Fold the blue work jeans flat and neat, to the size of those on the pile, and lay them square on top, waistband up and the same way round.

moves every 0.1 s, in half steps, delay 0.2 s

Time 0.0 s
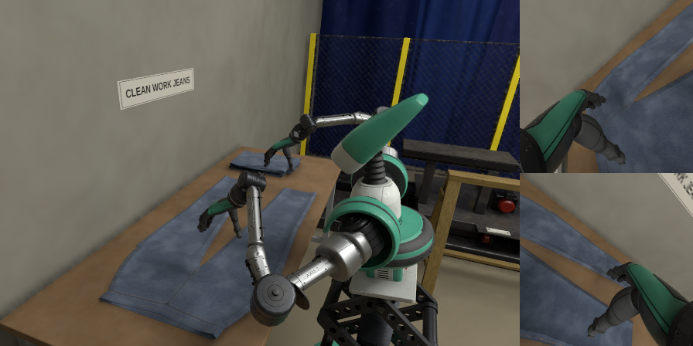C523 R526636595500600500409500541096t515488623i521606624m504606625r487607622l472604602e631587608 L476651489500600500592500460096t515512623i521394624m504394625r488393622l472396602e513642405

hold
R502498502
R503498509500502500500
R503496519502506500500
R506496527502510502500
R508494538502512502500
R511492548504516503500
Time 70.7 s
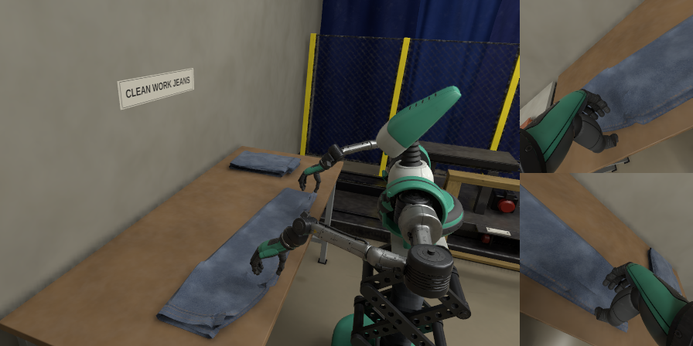C523 R567679636500600500406500534044t515517625i521576625m504577626r487577622l472579609e667626666 L517680479500600501596500470044t515482625i521424626m504424626r487423622l472421609e605626417

B490454532
B489451534
B488448536
B488445538
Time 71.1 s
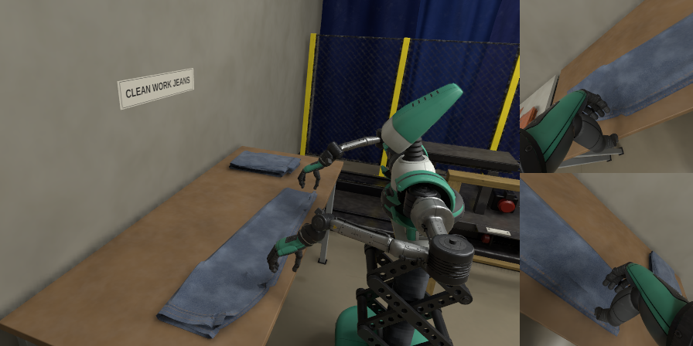C523 R568679645500600500403500526044t515517625i521576625m504577626r487577622l472579609e665626684 L532680484500600501598500479044t515482625i521424626m504424626r487423622l472421609e625626430

B488442540
B488440541
B487440542
B487439542
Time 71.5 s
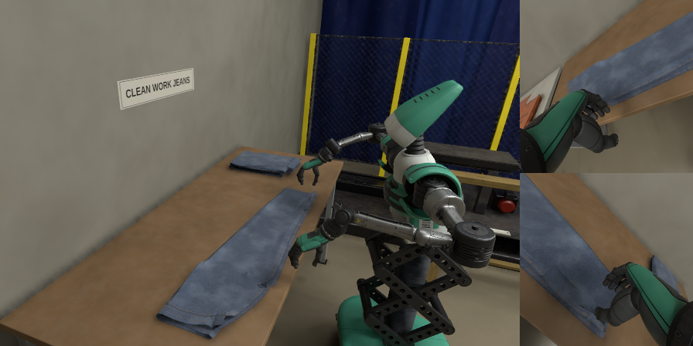C523 R567680657500600500401500513044t515517625i521576625m504577626r487577622l472579609e659626705 L552679494500600501600500491044t515482625i521424626m504424626r487423622l472421609e648626448

B487439543
B487439542
B487440541
B487441540
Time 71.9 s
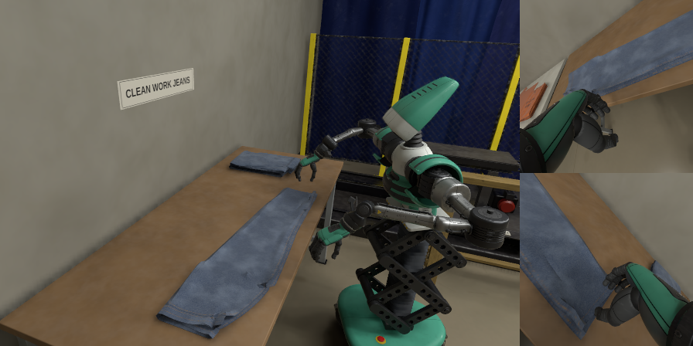C523 R565679667500600500400500503044t515517625i521576625m504577626r487577622l472579609e651626727 L567679503500600501600500502044t515482625i521424626m504424626r487423622l472421609e670626471

B488444540
B488446538
B489448536
B489451533
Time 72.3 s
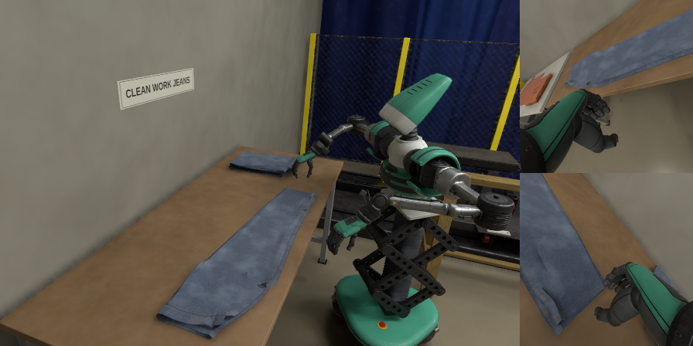C523 R562679677500600500400500492044t515517625i521576625m504577626r487577622l472579609e640626746 L583679514500600501599500513044t515482625i521424626m504424626r487423622l472421609e689626494

B490456531
B491460528
B492464526
B493468522
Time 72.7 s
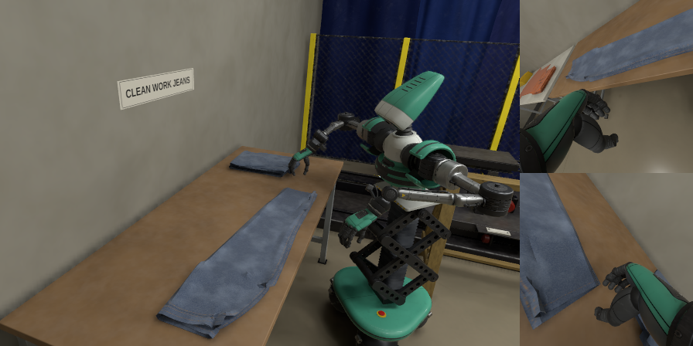C523 R559680685500600500402500483044t515517625i521576625m504577626r487577622l472579609e631626761 L594679525500600501598500522044t515482625i521424626m504424626r487423622l472421609e701626514

B494473519
B495478515
B496483511
B497489507
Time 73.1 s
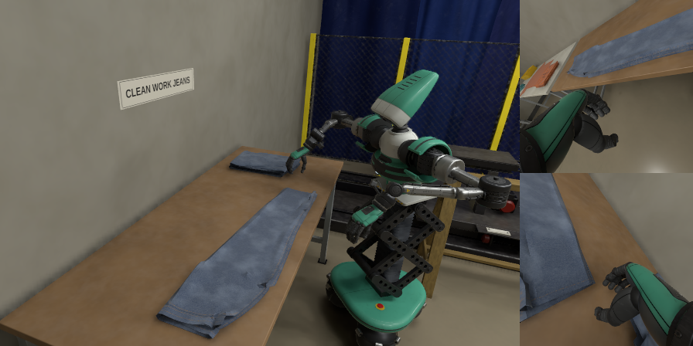C523 R557680690500600500403500477044t515517625i521576625m504577626r487577622l472579609e624626770 L600679532500600501596500528044t515482625i521424626m504424626r487423622l472421609e708626527

B498495504
hold
hold
hold
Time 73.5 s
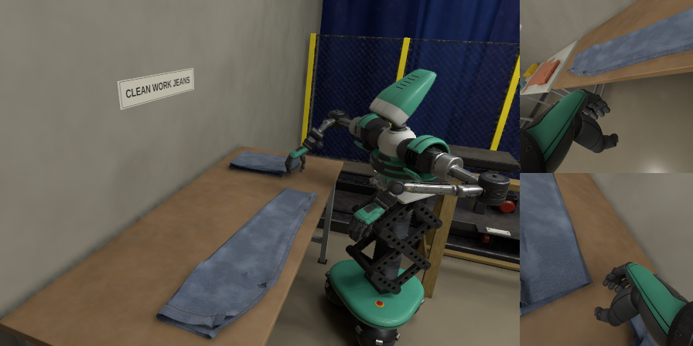C523 R556680691500600500403500476044t515517625i521576625m504577626r487577622l472579609e622626772 L602679534500600501596500529044t515482625i521424626m504424626r487423622l472421609e710626531

hold
R495500503500494500500r500501500 L497498522500498500500
R489498504500490500500t500494500i500506500m500506500r500506500l500506500 L496498540500496500500t500506500i500494500m500494500r500494500l500494500
R485498506498486500500t500492500i500508500m500508500r500508500l500508500 L493498556500494500500t500508500i500492500m500492500r500492500l501495500
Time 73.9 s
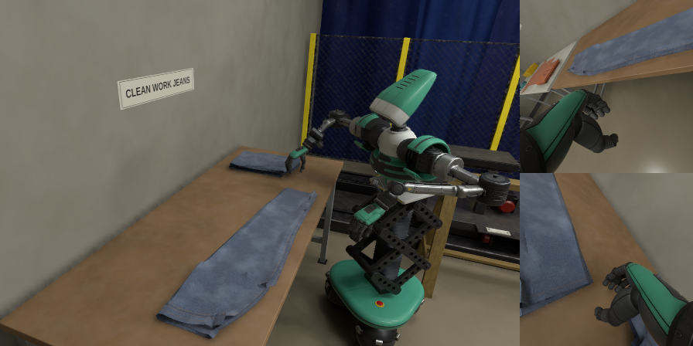C523 R556680691500600500403500475045t515517625i521576625m504577626r487577622l472579609e622626772 L602679535500600501596500529044t515482625i521424626m504424626r487423622l472421609e710626530

R485500506498484500500 L492498562500494500500
R483500507498482500500 L491498569502494500500l500497500
R483500505498480500500 L490498573502492500500
R483500505498480500500 L489498579502492500500
